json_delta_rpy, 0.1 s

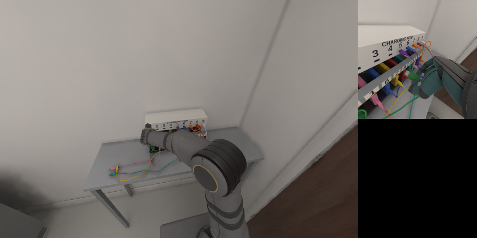R 507 95 1042, 47 5 -88, 16 -99 3, 6, tips 15 26 90, 15 50 92, 5 38 52. Base. Camera 25 141 1542, 79 -17 -59, -21 -98 0

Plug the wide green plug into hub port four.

{"arm": {"position": {"x": 10.6, "y": -4.9, "z": -1.8}, "rotation": {"roll": -0.4, "pitch": 1.7, "yaw": -2.8}, "grip": 0.00, "middle": {"middle_x": 0.0, "middle_y": 0.0, "middle_z": 1.1}}}
